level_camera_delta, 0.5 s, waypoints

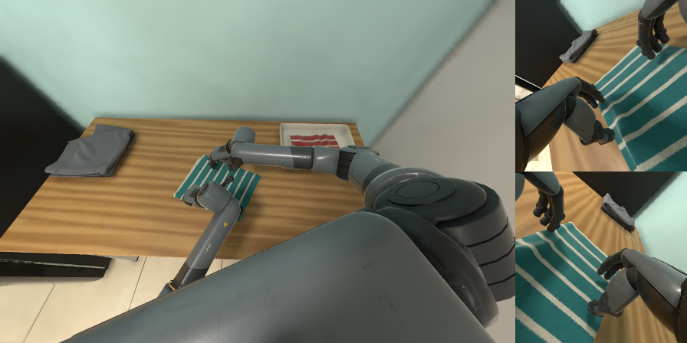R -157 640 423, -3 100 0, -97 -3 24, 57, tips 17 10 123, 27 83 125, 6 83 124, -16 83 121. L -217 641 262, -3 100 0, 89 3 -45, 56, tips 17 -11 123, 27 -83 125, 6 -83 125, -16 -83 121. Base. Head -22 58. Camera 1487, 0 85 53, 100 0 0

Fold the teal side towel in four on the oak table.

R497530503500500500501t500500500i500500500m500500500r500500500 L499529509500500500501t500500500i500500500m500500500r500500500 B500500500 E501500
